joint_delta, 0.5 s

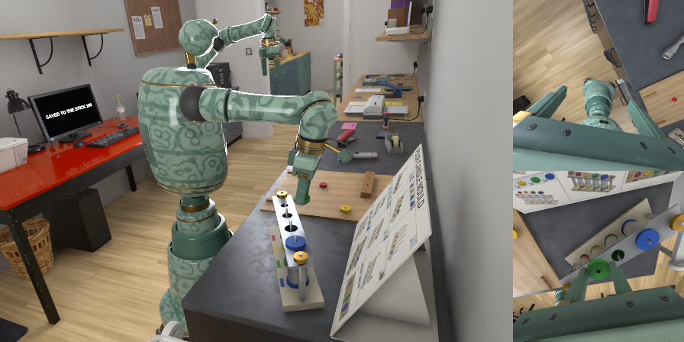R joints 75 124 -78 83 143 -116 44, 108 -698 184, -13 13 -98, -72 -70 0, 39. L joints 135 24 -101 86 165 -121 102, 474 111 368, 0 0 -100, 0 -100 0, 110. Torso joints 308. Base. Camera -294 -1334 569, 38 84 -38, 89 -44 -8

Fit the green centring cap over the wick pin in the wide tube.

R519480475417482498444490 B500500500
